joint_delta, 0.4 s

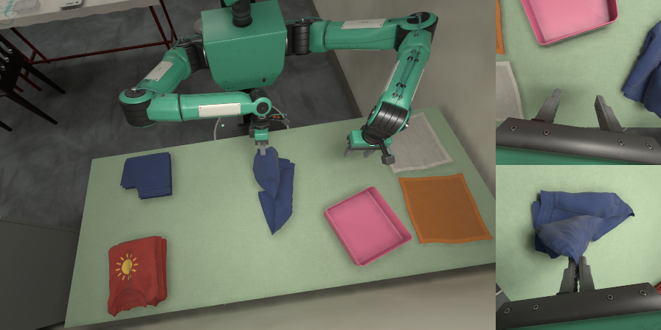R joints 111 19 -99 115 -96 82 15, 520 4 172, 39 -1 -92, 91 -14 39, 4. L joints 122 47 -114 90 111 -91 29, 619 317 235, 0 0 -100, -17 -99 0, 55. Torso joints 480. Base. Camera 916 -61 947, -41 0 -91, 14 99 -6

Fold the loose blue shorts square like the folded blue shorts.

R558520543453556535406502 L499501499501499502500500 T502 B500500500
